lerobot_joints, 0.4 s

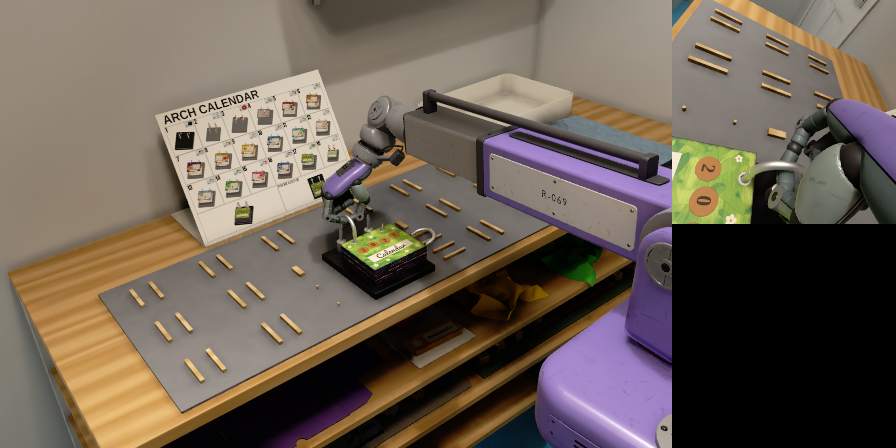R joints 8 85 182 36 -81 -75, 714 25 90, -12 3 -99, 42 91 -2, 0, tips 17 42 103, 21 51 102, 7 32 70, -8 29 64, -17 31 57. Torso joints 687. Base. Camera -208 730 785, 69 -51 -51, -62 -78 -6
{"j1.pos": 7.7, "j2.pos": 85.1, "j3.pos": 181.8, "j4.pos": 36.4, "j5.pos": -81.5, "j6.pos": -74.7, "grip.pos": 0, "thumb_x.pos": 17.3, "thumb_y.pos": 42.0, "thumb_z.pos": 102.9, "index_x.pos": 21.2, "index_y.pos": 51.1, "index_z.pos": 101.7, "middle_x.pos": 6.7, "middle_y.pos": 32.5, "middle_z.pos": 69.6, "ring_x.pos": -7.5, "ring_y.pos": 28.9, "ring_z.pos": 64.1, "little_x.pos": -16.8, "little_y.pos": 31.1, "little_z.pos": 56.5, "t1.pos": 687.3, "forward.pos": 0.0, "left.pos": 0.0, "turn_left.pos": 0.0}

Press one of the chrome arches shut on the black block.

{"j1.pos": 7.7, "j2.pos": 84.6, "j3.pos": 168.6, "j4.pos": 36.5, "j5.pos": -78.4, "j6.pos": -76.8, "grip.pos": 0, "thumb_x.pos": 19.0, "thumb_y.pos": 49.8, "thumb_z.pos": 98.2, "index_x.pos": 21.6, "index_y.pos": 44.6, "index_z.pos": 97.1, "middle_x.pos": 6.7, "middle_y.pos": 32.5, "middle_z.pos": 69.3, "ring_x.pos": -7.8, "ring_y.pos": 29.2, "ring_z.pos": 62.8, "little_x.pos": -16.4, "little_y.pos": 31.1, "little_z.pos": 57.3, "t1.pos": 687.3, "forward.pos": 0.0, "left.pos": -0.2, "turn_left.pos": 0.0}
